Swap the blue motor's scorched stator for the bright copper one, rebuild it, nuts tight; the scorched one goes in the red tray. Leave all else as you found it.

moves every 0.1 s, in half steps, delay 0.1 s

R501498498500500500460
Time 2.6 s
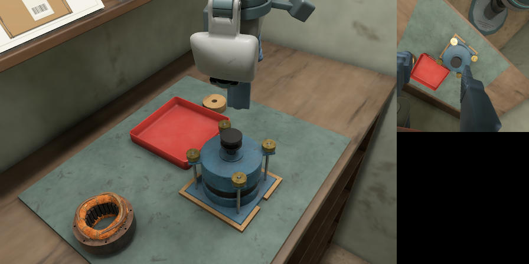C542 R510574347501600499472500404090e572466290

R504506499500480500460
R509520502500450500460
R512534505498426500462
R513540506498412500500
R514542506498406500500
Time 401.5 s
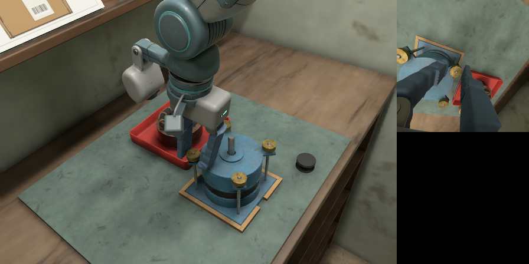C542 R488605352488599507412486546031e552480303

R501498481500380500500
R507498483500380500500
R508498483500380500500
R510498484500380500500
R511498486501380498500
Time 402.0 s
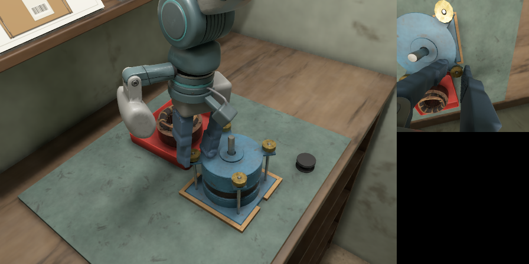C542 R488605348488599493416486447031e552482305

R515498490501380499500
R516498492502380499500
R517498495500380500500
R518498497500382498500
R518498503500382498500
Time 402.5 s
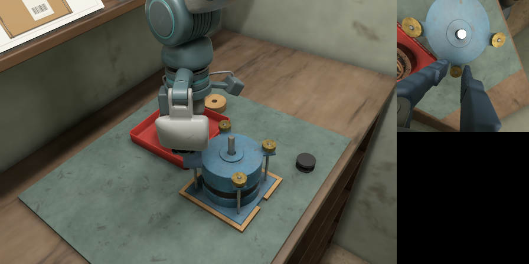C542 R491605347500599487505487401031e550484307

R515496506502380499500
R513496509503380499500
R511498509501382498500
R509498511502382499500
R505498513502380499500
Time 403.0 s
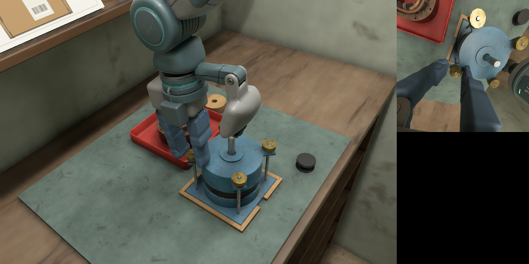C542 R494605349512599494588486455031e547485306

R502496514502380499500
R497496512502382500500
R492498511502382500500
R491498507503392499500
R495498504501432498500
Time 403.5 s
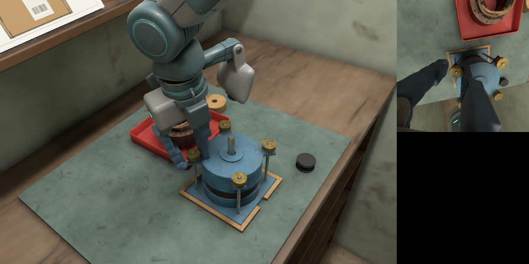C542 R494606352511599507583487554031e548484303

R499498499500474500500
hold
hold
R502498496500500500469
hold
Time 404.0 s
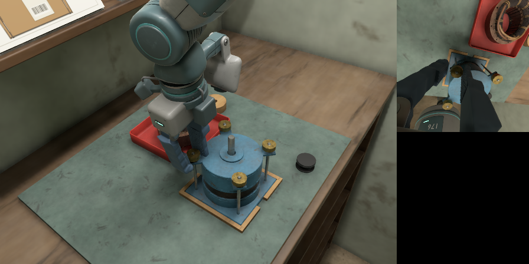C542 R493606353509599510563486576031e548483303

hold
hold
hold
hold
R503498497501506502500
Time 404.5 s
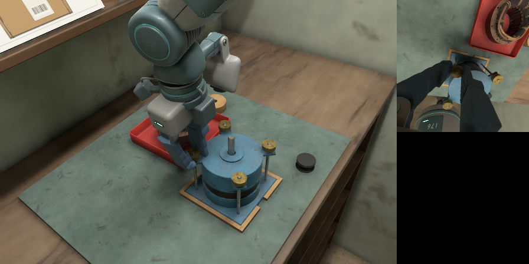C542 R493606353509599510563486577023e548483302

R505498496501526502500
R506498492501552502500
R509498489500584503500
R507498485499608502500
R508498484499618502500
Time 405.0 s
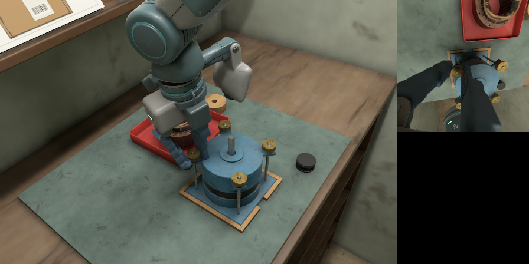C542 R494606352512599506589486543023e547484303

R504498482500620500500
R500498484500620500500
R499498484498622500500
R495498485499622502500
R493498488498620501500
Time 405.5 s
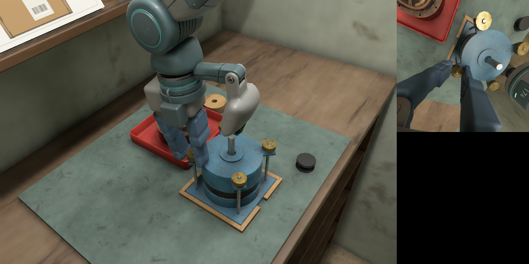C542 R494606348511599492581486443023e547486306

R491498489498620501500
R492498491499622502500
R489498495499622502500
R488498497498622500500
R490498500498624502500
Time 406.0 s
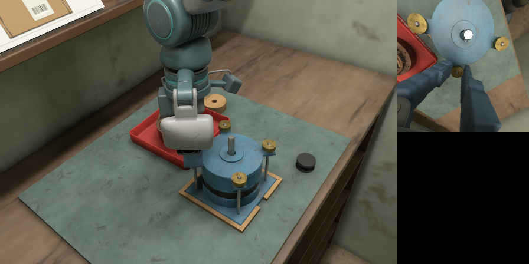C542 R491606347499599487492487401024e550484307

R491498504498624502500
R490498507499622503500
R491498509497622502500
R495500512497622503500
R497500510499612502500
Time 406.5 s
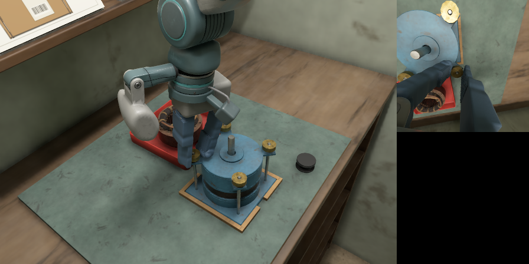C542 R488605349487599494410486458024e552482305

R500500506499572502500
R502500500500528502500
hold
hold
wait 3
R502500502500530500500
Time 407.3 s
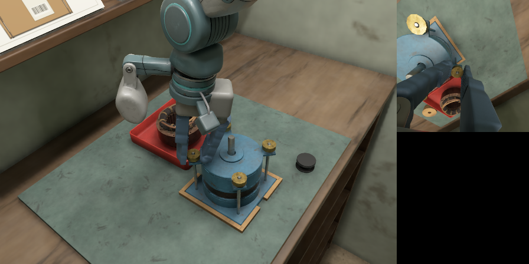C542 R488605350486599500401486499023e553481304

R502500504500554500500
R502500502500546500500
R502500500500522502500
hold
hold
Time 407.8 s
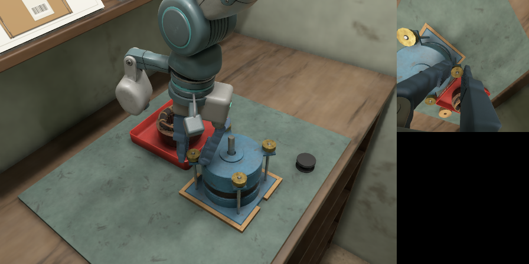C542 R488605351487599503404486524023e553480303

hold
hold
hold
R501500498500500500510
R501500498500500500508
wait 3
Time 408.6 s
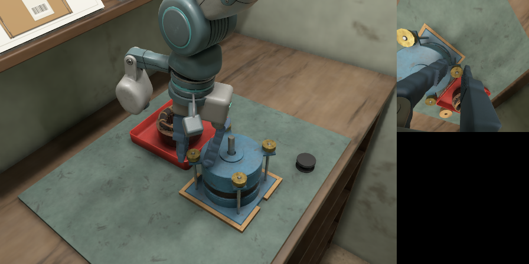C542 R487606351486599503404486525031e553480303

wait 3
R501480498502494499500
R503460495502484499500
R513444486502452499500
R525444474500416500500
R534448468500396500500
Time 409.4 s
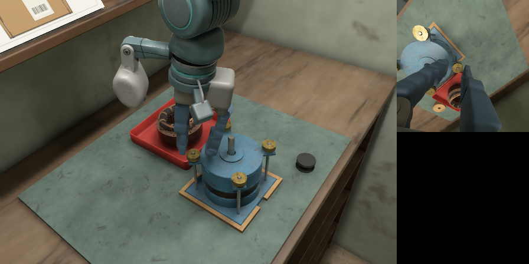C542 R489598350486599501401486503031e556478301

R538454466500392500500
R542468461500392498500
R548482458501392498500
R550498457501392498500
R550510460500392497500
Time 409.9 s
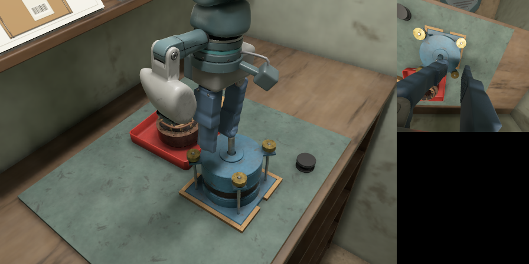C542 R499590341491599490439486422031e563472297

R547526462501392497500
R542536466499394498500
R535540469500404498500
R528534476500420498500
R517518484500452500500
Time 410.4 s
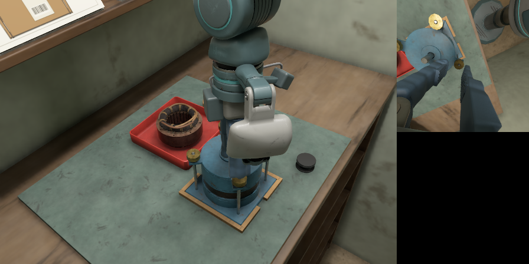C542 R510598333503599487523486404031e563471296

R508504494
hold
hold
hold
hold
hold
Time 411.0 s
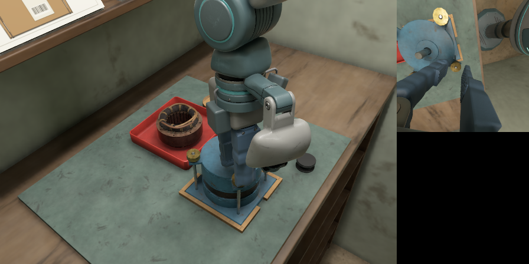C542 R511600332505599487537486408031e562472296

hold
R501512498
R501526498
R501530498
R501522498
R503510499
hold
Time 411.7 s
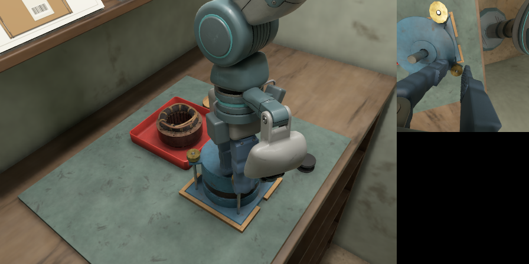C542 R511605332505599487536486408031e560474298

hold
hold
R501500496501500498469
hold
R501500496500500500500
hold
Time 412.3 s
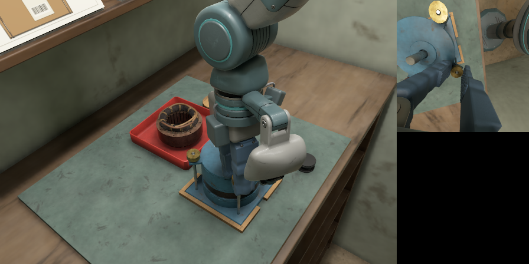C542 R511606332505599488536486408024e559474298

R501498496500512500500
R498498495500534500500
R495498496500564500500
R491498495499590502500
R490498499500606502500
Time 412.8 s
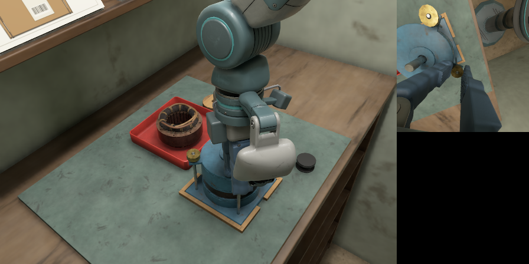C542 R510606332502599487515486402023e560474298

R490498500498612502500
R490498502498614502500
R489498505500616500500
R492498506500614500500
R493498507500612500500
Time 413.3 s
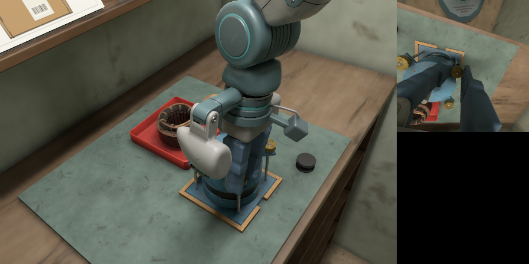C542 R507606333490599491428486432023e563472297

R497498510501612503500
R498498510501614503500
R500498510500612502500
R502498510498612502500
R506498509499612504500
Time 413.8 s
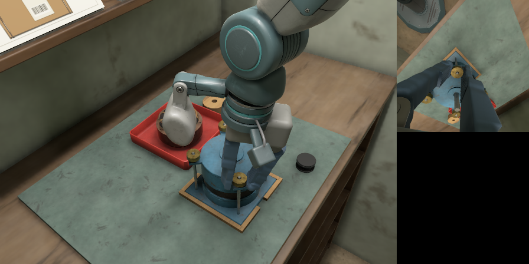C542 R507606336487599503403487522023e563471294

R508498508502612504500
R511498505501610502500
R513500504500612500500
R513500502502600501500
R509500499502558501500
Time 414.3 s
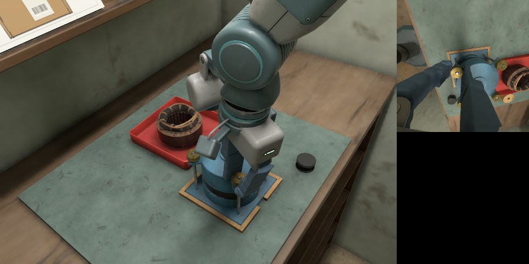C542 R508606338495599512462487592024e562471293

R504500499502522500500
R502500498500506500500
hold
hold
hold
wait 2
